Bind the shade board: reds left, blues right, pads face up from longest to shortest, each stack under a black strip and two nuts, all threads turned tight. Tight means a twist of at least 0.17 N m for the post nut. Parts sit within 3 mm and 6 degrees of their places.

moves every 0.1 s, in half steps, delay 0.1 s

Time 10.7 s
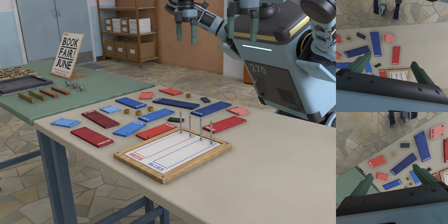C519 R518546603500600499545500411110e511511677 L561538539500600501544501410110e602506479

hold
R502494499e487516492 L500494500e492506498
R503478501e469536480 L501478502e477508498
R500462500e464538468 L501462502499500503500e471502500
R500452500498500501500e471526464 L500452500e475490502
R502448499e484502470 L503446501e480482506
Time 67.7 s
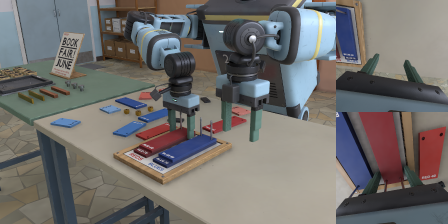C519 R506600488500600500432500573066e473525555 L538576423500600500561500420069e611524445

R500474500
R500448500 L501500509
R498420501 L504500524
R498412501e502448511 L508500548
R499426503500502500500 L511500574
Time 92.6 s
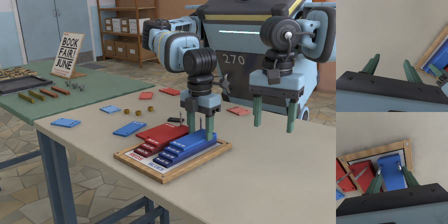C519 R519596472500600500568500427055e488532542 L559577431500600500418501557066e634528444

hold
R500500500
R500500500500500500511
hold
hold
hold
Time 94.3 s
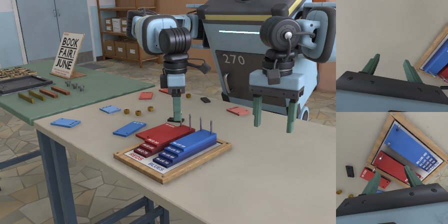C519 R499582485500600500482500402066e470521558 L559577431500600500418500557066e634528444

R436496545501592502500e462484552
R438500544500590500500
R435502543498590501500
R435508543501590502500
R437510542500592500500
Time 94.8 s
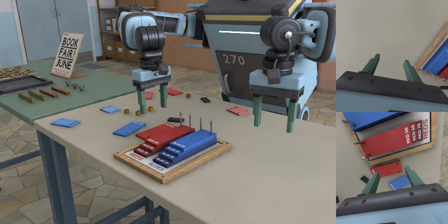C519 R480582498500600500409500458069e461519572 L559577431500600500418500557066e634528444

R438514544500592500500
R435524543501590502500e480498545
R437534542501588502500
R448548537498576501500
R461560528498558501500
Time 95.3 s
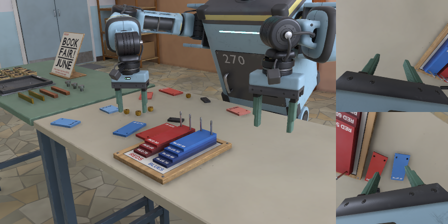C519 R464588509500600500406500533069e455521584 L559576431500600500418500557066e634528444

R477554516501534502500
R490538507501514502500
R498522501
R500510500
R500504500
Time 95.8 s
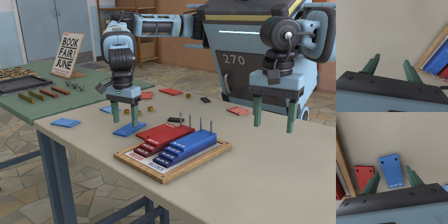C519 R460599512500600500415500553069e454526585 L559577431500600500418500557066e634528444

hold
hold
hold
R502508499
R502518499499498498500
R502522499
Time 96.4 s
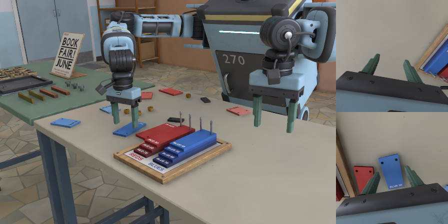C519 R460602511500600500415500552069e454527585 L559577431500600500418500557066e634528444

R500520500
R500516500
R500508500500500500471
R502502499
hold
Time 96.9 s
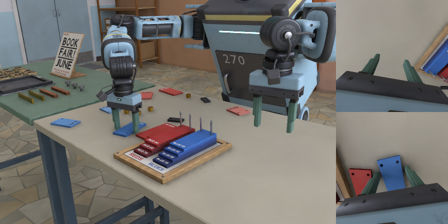C519 R460605511500600500415500552056e454529585 L559577431500600500418501557066e634528444

R500500500
R500498500
R500482500
R502462496500496500500
R516438487500476500500
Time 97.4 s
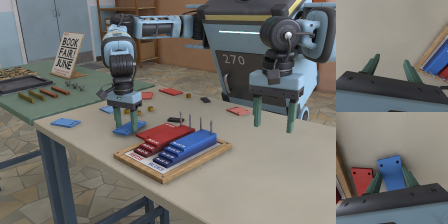C519 R461599511500600500413500549055e454527585 L559577431500600500418501557066e634528444

R531424474502452499500
R547430462502430499500e519464461
R557448452500414500500
R562464449500408500500
R560474450500406500500
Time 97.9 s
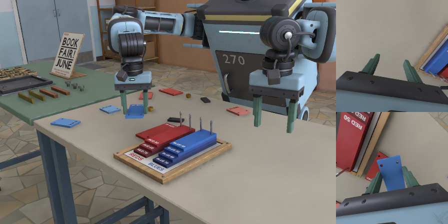C519 R475584499500600500403500477055e459520575 L559577431500600500418501557066e634528444

R562484452502404499500
R562488452502406499500
R563492451499406498500
R562494449499406498500
R562498452500406500500e542504448
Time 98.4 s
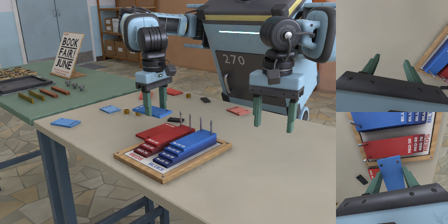C519 R492582486500600500458500409055e468522560 L559577431500600500418501557066e634528444

R562500452500406500500e547504447
R560500450500406500500e549508451
R560500450500406500500e553510450
R558500454500410500500
R556500458500416500500
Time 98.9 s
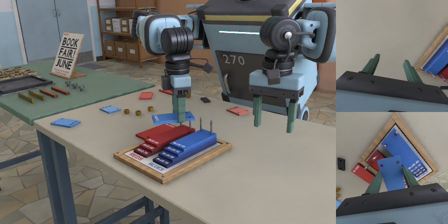C519 R507582474500600500535500406055e482524546 L559577431500600500418501557066e634528444

R543500467500434500500
R528498477500454500500
R516498487500474500500
R507500496500490500500
hold
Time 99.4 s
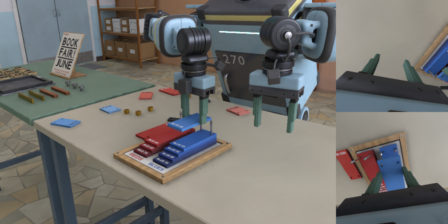C519 R514581468500600500568500427055e490525541 L559577431500600500418501557066e634528444

hold
R500500500500500500500
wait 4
R510500508
R517502515500498500500
R518502517
R514502514
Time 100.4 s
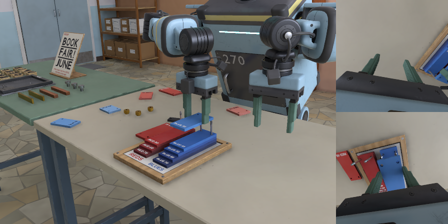C519 R517582471499600500569500427055e489525542 L559577431500600500418500557066e634528444

R508502509
R505502504
R503504501
R500506500
R500508500
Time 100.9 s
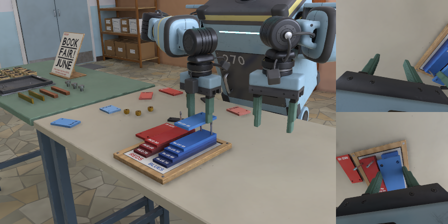C519 R519583472500600500569500427055e488525542 L559577431500600500418500557066e634528444

R500512500
R500522500
R501532502
R501538502
R500536500
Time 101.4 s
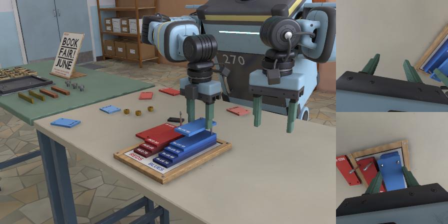C519 R519589472500600500569500427055e488529542 L559577431500600500418500557066e634528444

R500528500
R500516500
hold
R500502500
hold
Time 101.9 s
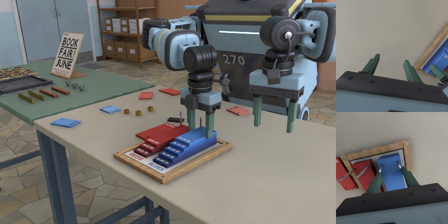C519 R519594472500600500569500427055e488531542 L559576431500600500418501557066e634528444

hold
R500502500500500500511
hold
hold
hold
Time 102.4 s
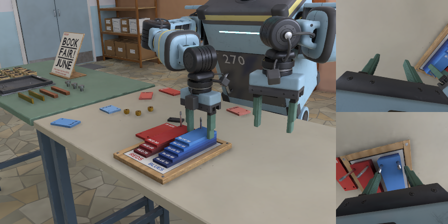C519 R519594472500600500569500427066e488531542 L559577431500600500418501557066e634528444

hold
R500488500
R498474501500504500500
R482466509500520500500
R461464521500540500500 L498500501500500500503
R436468533500562500500 L489500509
